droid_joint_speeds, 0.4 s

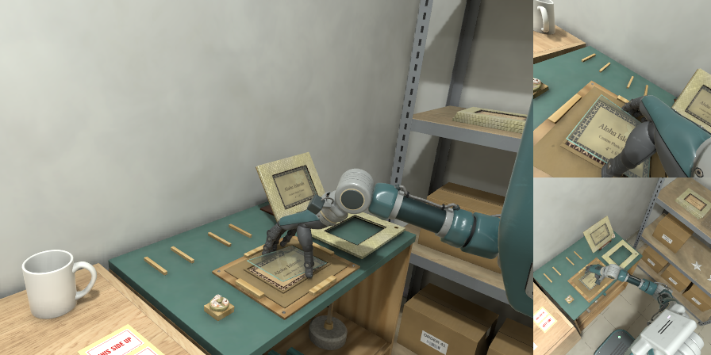R joints 11 35 -20 107 29 -62 30, 532 -171 805, 4 20 -98, 100 2 4, 96, tips 15 -14 122, 21 101 125, 4 100 125, -13 105 122, -28 94 108. Torso joints 711. Base. Camera 55 446 1273, 63 -70 -34, -73 -68 5

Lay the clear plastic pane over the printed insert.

[-0.01, 0.01, 0.00, 0.00, 0.01, 0.01, 0.00, 0.00, 0.000, -0.004, -0.002, 0.000, 0.006, 0.001, 0.001, 0.003, 0.000, 0.000, 0.000, 0.000, 0.000, 0.000, 0.000, 0.000, 0.000, 0.000, 0.000]
